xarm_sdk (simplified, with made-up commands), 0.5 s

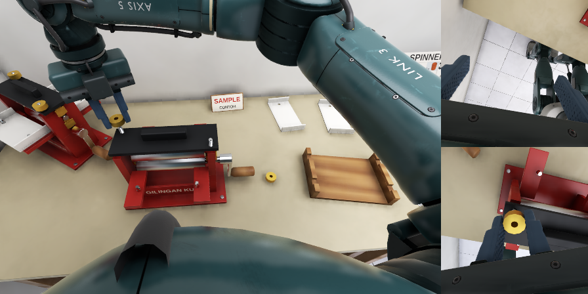R 462 101 215, 1 0 -100, 27 -96 0, 26. L 299 387 377, 0 0 -100, 0 -100 0, 110. Base. Head -15 50. Camera 104 -20 501, 62 -16 -76, -25 -97 0
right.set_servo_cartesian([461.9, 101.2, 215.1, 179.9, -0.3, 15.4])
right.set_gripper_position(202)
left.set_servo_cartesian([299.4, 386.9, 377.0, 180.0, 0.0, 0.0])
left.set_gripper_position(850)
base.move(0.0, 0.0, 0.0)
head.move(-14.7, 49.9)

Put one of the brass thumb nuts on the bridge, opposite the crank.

right.set_servo_cartesian([461.5, 101.1, 204.1, 179.8, -0.3, 15.4])
right.set_gripper_position(0)
left.set_servo_cartesian([299.3, 386.9, 377.0, 180.0, 0.0, 0.0])
base.move(0.0, 0.1, 0.0)
